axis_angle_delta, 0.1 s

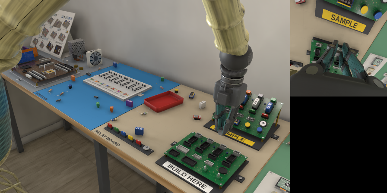R 705 -471 91, 0 0 -100, 12 -99 0, 15. Base. Camera 55 -838 556, 58 67 -46, 76 -65 0

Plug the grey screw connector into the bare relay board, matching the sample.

position: -0.5 -2.0 -1.1; rotation: -0.42 -0.53 -0.74 0.7; gripper: 0.9
base: 0.0 0.0 0.0
